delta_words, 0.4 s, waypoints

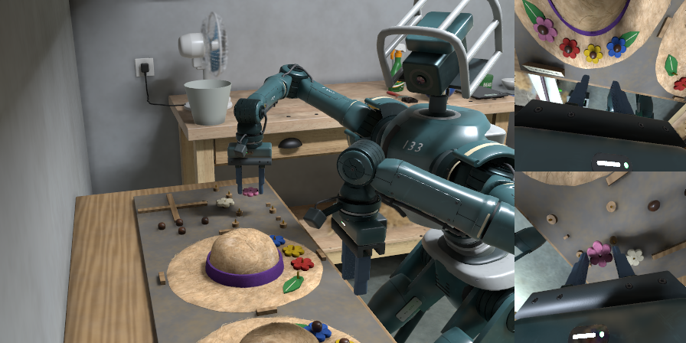R -26 550 1386, 0 100 1, -100 0 3, 44. L 155 499 838, -1 100 1, -25 -1 97, 40. Base. Camera 639, -1 34 94, 100 2 0

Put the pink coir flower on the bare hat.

R right 71 up 1 near 143 cw 23 close 2 L right 0 B500500500
